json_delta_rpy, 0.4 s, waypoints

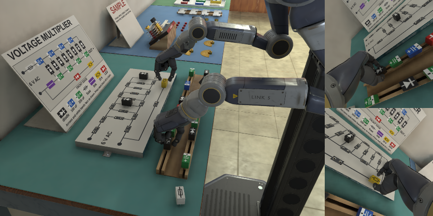R 418 -140 60, 1 2 -100, 100 0 1, 15, tips 15 26 124, 15 66 126, 7 45 63, -10 42 56, -22 42 51. L 325 210 37, 0 0 -100, -100 0 0, 11, tips 15 -28 124, 16 -65 125, 7 -44 74, -10 -40 66, -21 -39 59. Base. Camera 199 811 583, 19 -80 -57, -97 -23 0

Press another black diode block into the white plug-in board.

{"right": {"position": {"x": -57.6, "y": -25.6, "z": 21.5}, "rotation": {"roll": -0.7, "pitch": 0.6, "yaw": 0.0}, "grip": 0.23, "thumb": {"thumb_x": 0.1, "thumb_y": -4.9, "thumb_z": -0.1}, "index": {"index_x": 0.0, "index_y": 6.4, "index_z": 0.0}, "middle": {"middle_x": -1.2, "middle_y": -0.8, "middle_z": 8.5}, "ring": {"ring_x": 0.0, "ring_y": -1.0, "ring_z": 6.0}, "little": {"little_x": 1.1, "little_y": -2.9, "little_z": 7.3}}, "left": {"position": {"x": 0.3, "y": 0.2, "z": 2.2}, "rotation": {"roll": 0.0, "pitch": 0.1, "yaw": -0.3}, "grip": 0.00, "thumb": {"thumb_x": 0.1, "thumb_y": -2.2, "thumb_z": 0.1}, "index": {"index_x": -0.1, "index_y": 5.4, "index_z": -0.8}, "middle": {"middle_x": 0.0, "middle_y": -0.2, "middle_z": 0.2}, "ring": {"ring_x": 0.0, "ring_y": -0.1, "ring_z": -0.1}, "little": {"little_x": 0.3, "little_y": 0.0, "little_z": 0.0}}, "base": {"forward": -0.4, "left": 0.2, "turn_left": 0.0}}
